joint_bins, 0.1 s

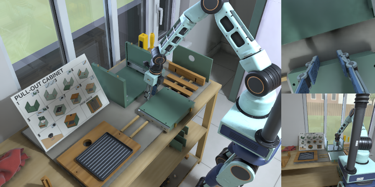R joints 13 49 25 108 132 -26 -133, 536 59 54, 14 1 -99, -1 -100 -1, 48. Torso joints 423. Base. Camera -151 958 1119, 47 -56 -68, -77 -64 0

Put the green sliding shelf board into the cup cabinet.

126 124 125 136 125 133 134 89 128 128 128 128
